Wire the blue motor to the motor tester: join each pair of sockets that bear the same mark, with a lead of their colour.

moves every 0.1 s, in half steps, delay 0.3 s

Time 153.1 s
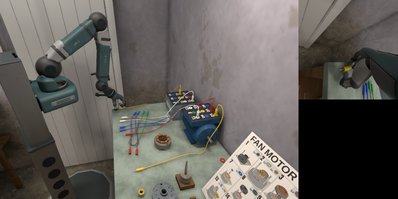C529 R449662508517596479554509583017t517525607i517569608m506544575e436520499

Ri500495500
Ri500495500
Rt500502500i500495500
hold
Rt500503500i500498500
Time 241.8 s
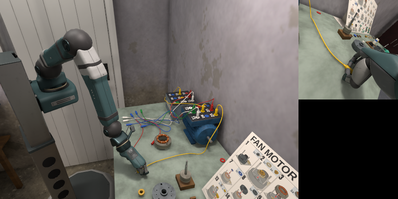C529 R490664380512599510566499425000t518536605i518557607m507545563e439530411

Rt501507497i501494497
Rt500501500i500499500
Rt500498500i500502500
Rt500497500i500502500
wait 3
Ri500501500
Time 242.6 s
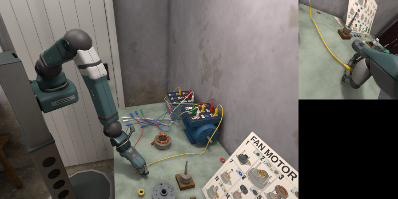C529 R490664380512599510566500425004t517533605i518559607m507545563e439530411

hold
hold
Rt500501500
hold
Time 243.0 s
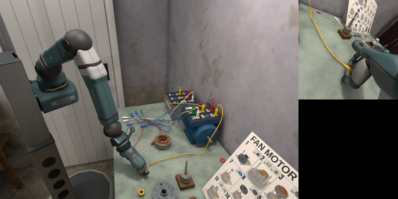C529 R490664380512599510566499425005t517533605i518560607m507545563e439530411

Rt500504501i500496501m500499511
Rt500504501
Rt500499500i499500500
Rt501503497i501497497m500500501
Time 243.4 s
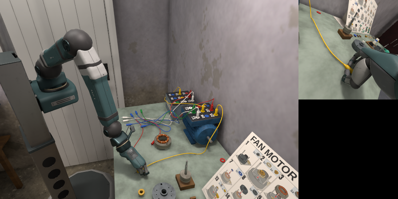C529 R491664380512599510566499425002t517534606i518559608m507543569e439530411

Rt502509495i502492495m500500497
Rt501512494i502489494
Rt501511495m500500497
Rt501511495i502490495m500500497
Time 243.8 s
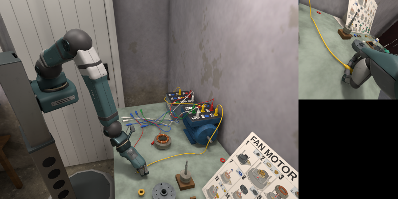C529 R490664380512599510566500425000t518536605i519558607m507544572e439530411

Rm500500497
Rm500500497
Rt502511494m500500497
hold
